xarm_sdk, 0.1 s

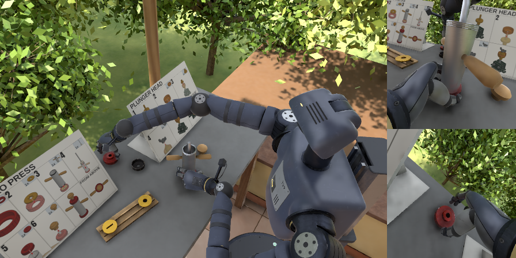R 774 -276 856, 0 0 -100, 92 -40 0, 71, tips 15 5 125, 24 90 126, 6 93 125, -10 40 66, -21 39 59. L 413 -224 839, 18 -75 -64, -98 -6 -21, 64, tips 18 -15 124, 21 -98 125, 1 -90 130, -10 -40 65, -22 -39 59. Base. Camera 384 550 1858, 2 -71 -70, -100 -6 3
right.set_servo_cartesian([774.4, -276.3, 855.9, 180.0, 0.0, 66.3])
right.set_gripper_position(629)
right.move_thumb(14.9, 5.1, 124.7)
right.move_index(23.9, 89.8, 125.7)
right.move_middle(6.2, 92.5, 125.2)
right.move_ring(-10.0, 39.9, 65.7)
right.move_little(-21.0, 39.1, 59.2)
left.set_servo_cartesian([412.6, -223.8, 838.9, -161.9, -47.8, -100.3])
left.set_gripper_position(569)
left.move_thumb(17.9, -14.7, 124.4)
left.move_index(20.5, -98.3, 125.3)
left.move_middle(1.3, -89.6, 130.3)
left.move_ring(-9.8, -40.2, 65.3)
left.move_little(-21.6, -39.3, 59.2)
base.move(0.0, 0.0, 0.0)

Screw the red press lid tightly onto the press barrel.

right.set_servo_cartesian([774.3, -276.1, 841.0, 179.9, 0.0, 66.3])
right.set_gripper_position(657)
right.move_thumb(15.0, 1.5, 124.9)
right.move_index(23.9, 91.7, 125.8)
right.move_middle(6.2, 90.7, 125.6)
right.move_ring(-10.1, 40.2, 65.8)
right.move_little(-20.5, 39.2, 59.5)
left.set_servo_cartesian([412.3, -224.0, 837.4, -162.5, -48.2, -99.8])
left.set_gripper_position(440)
left.move_thumb(17.6, -28.1, 123.1)
left.move_middle(1.4, -75.1, 128.9)
left.move_ring(-9.9, -40.2, 66.8)
left.move_little(-21.4, -39.3, 59.3)
base.move(0.2, 0.0, 0.0)
